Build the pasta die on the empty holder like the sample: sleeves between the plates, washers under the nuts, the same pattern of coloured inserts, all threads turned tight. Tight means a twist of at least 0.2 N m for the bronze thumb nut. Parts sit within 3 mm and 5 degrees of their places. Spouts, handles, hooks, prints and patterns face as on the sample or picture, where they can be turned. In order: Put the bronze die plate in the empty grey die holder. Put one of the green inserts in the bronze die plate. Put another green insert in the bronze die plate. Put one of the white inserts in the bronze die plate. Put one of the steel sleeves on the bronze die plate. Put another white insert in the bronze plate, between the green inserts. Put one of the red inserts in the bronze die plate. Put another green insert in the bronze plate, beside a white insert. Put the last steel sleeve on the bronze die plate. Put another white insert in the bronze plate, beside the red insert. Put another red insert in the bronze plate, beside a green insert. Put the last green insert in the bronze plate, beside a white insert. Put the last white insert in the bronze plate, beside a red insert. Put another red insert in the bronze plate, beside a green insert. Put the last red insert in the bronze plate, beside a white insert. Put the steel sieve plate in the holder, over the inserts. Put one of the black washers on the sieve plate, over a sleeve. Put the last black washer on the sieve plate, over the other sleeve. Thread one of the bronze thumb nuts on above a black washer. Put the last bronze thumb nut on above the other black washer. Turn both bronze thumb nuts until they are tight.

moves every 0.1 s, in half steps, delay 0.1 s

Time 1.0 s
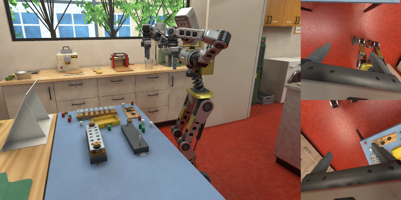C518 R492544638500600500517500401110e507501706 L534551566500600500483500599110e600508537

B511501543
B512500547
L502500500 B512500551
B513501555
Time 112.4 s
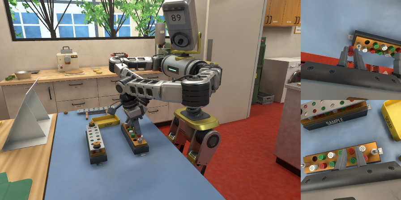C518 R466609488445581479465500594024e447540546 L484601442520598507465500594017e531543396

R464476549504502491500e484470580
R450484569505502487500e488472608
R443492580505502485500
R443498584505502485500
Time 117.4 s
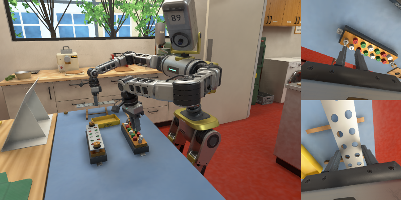C518 R404611574500600500463500593058e462538613 L483602453512599511435500576024e529543397

R541464409500466500500e486478479 L529504482495446503500
R541470407500466500500e480478469 L528506484495448503500
R541476407500466500500e477484464 L531508482493448503500
R542480405498464500500e475486457 L531512482493448503500
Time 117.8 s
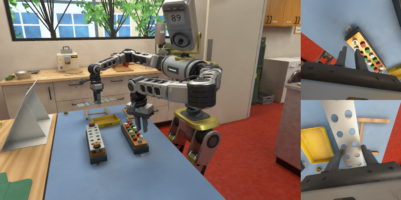C518 R413604554500600501441499581058e458534607 L489603449505599510410500544024e539543393

R542482405498464500500e474484451 L531516482493448503500
R542484405500464500500e473486445 L531518480494446501500
R542486405500464500500e474488441 L531518480492446500500
R544488405500466500500e476484433 L531522482492448498500
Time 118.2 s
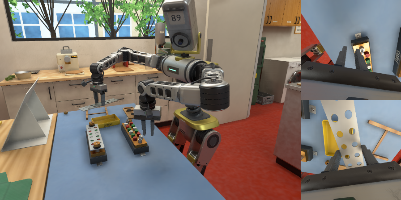C518 R422600532500600500421500561058e452531594 L496606445500600506400500505024e547544391

R544490405498466500500 L531530482494448499500
R542490405498464500500 L531534482494450499500
R542490405500464500500 L523534487494462499500
R542492405500464500500 L514530493496478499500
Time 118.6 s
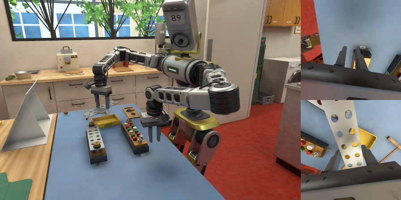C518 R432599511500600500407500537058e447529578 L503613441500600501406501467024e553547390

R542494405500464500500 L507518497498490500500
R542494405498466500500e499496412 L502506498
R542494405498466500500
R542496405500464500500
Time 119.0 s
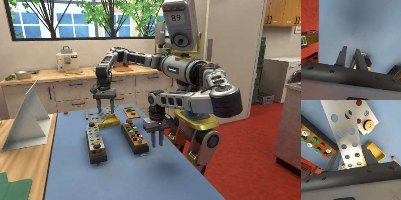C518 R441598490500600500401500511058e447529558 L504616441500600500408500460024e553548390

R542498405500464500500
R542498405498464500500
R541500407498464502500
R540504411500466502500
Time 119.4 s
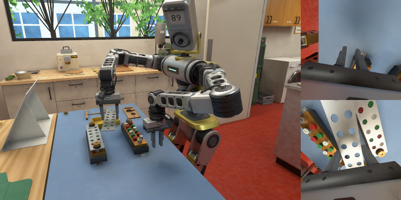C518 R450598468501600500402501482058e452532537 L504616441500600500408500461024e553548390

R532506427500474500500
R521506451498484500500
R507502477498492502500
hold
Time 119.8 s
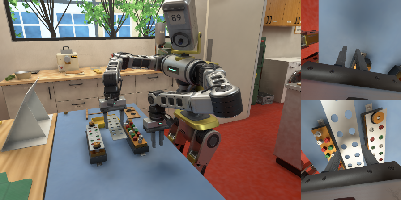C518 R456600454500600500406500465058e457535526 L504616441500600500408500461024e553548390

R500498502
R500498502
R497496503 L499498504500500500516
R492492519 L495488515500496500500
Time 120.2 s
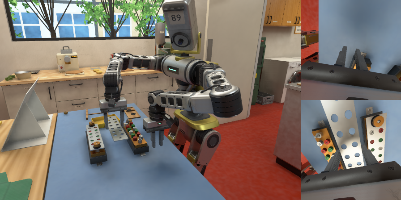C518 R456600454500600500406500465058e457535526 L504616441500600500408500461024e553548390

R482488537 L487476532500488500500
R470486561 L477474558500480500500e431492513
R462490580500500498500 L468478581500474500500e402492525
R458494589 L464484590500470500500e391498539
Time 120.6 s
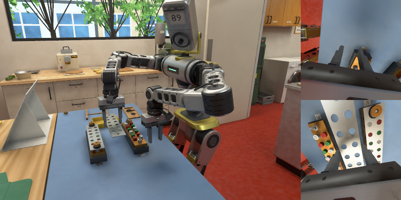C518 R451598464500600499406500465058e451532539 L500612450500600500413500451040e538547393

R458494589 L463490592500468500500e393504550
R458496587 L463494592500468500500e396506561
R458498587 L463496594500468500500e406508563
R458500587 L463500594502468500500e414506573
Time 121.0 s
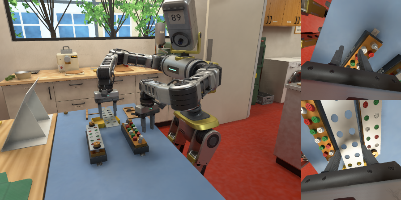C518 R442597484500600500406500465058e446531558 L492610471501600500427500431040e515548406

R458500587e497494579 L463500592502468500500e424508575
R458502587 L463502592500470502500
R458502587 L465504593500470502500
R458504587 L463506592502468500500
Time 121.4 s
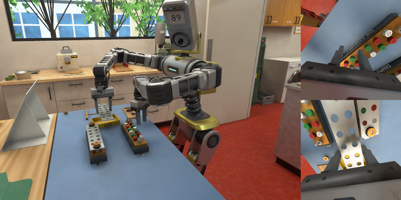C518 R432598503500600500406500465058e446531576 L483610492501600500446500416040e499550425

R459506585 L463506592502468500500
R459510585 L463508592500470502500
R458512587 L463510592500470502500
R459516585 L464512590502470500500
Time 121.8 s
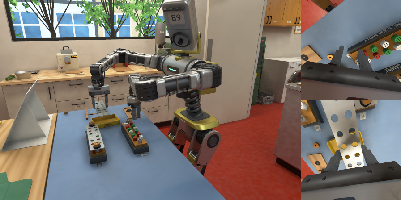C518 R423600523501600500406501465058e450534591 L475612512501600500467500405040e491552445

R462522580e518508547 L464516586502470500500
R473526558 L473520566502478502500
R484524533 L485520542500486502500
R493514513 L492514517
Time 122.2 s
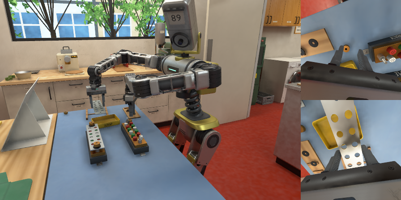C518 R416606538501600500406501465058e453537599 L469615529500600500486500401040e489555461

L497506503
hold
hold
hold
hold
